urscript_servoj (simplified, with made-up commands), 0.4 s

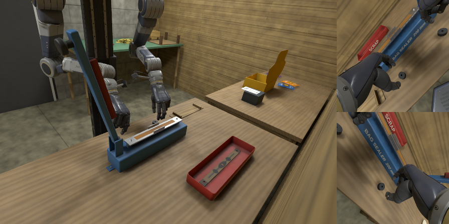R joints -7 -12 -28 105 -27 -59 6, 374 -55 864, 14 -27 -95, 89 46 0, 27, tips 15 18 124, 16 76 125, 6 44 74, -10 40 66, -21 39 59. L joints -1 -31 -8 117 -9 -50 7, 319 158 862, 0 0 -100, -100 4 0, 52, tips 15 -13 125, 24 -80 126, 7 -80 126, -10 -40 66, -21 -39 59. Torso joints 694. Base. Camera 999 -230 1325, -72 48 -50, 50 86 10
right: servoj([-0.1280, -0.2095, -0.4819, 1.8289, -0.4695, -1.0270, 0.0997])
right: rq_move(183)
right: set_thumb([0.015, 0.018, 0.124])
right: set_index([0.016, 0.076, 0.125])
right: set_middle([0.006, 0.044, 0.074])
right: set_ring([-0.010, 0.040, 0.066])
right: set_little([-0.021, 0.039, 0.059])
left: servoj([-0.0144, -0.5442, -0.1347, 2.0482, -0.1494, -0.8672, 0.1300])
left: rq_move(117)
left: set_thumb([0.015, -0.013, 0.125])
left: set_index([0.024, -0.080, 0.126])
left: set_middle([0.007, -0.080, 0.126])
left: set_ring([-0.010, -0.040, 0.066])
left: set_little([-0.021, -0.039, 0.059])
set_torso([0.694])
set_base([0.000, 0.000, 0.0000])

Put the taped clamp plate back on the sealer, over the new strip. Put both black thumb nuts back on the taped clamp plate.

right: servoj([-0.1266, -0.2136, -0.4762, 1.7802, -0.4818, -0.9760, 0.1226])
right: rq_move(166)
right: set_thumb([0.015, 0.014, 0.124])
right: set_index([0.015, 0.081, 0.125])
right: set_middle([0.006, 0.044, 0.075])
right: set_little([-0.021, 0.040, 0.059])
left: servoj([-0.0133, -0.5462, -0.1312, 2.0055, -0.1491, -0.8199, 0.1341])
left: rq_move(116)
left: set_middle([0.007, -0.081, 0.126])
set_base([0.000, 0.000, 0.0002])
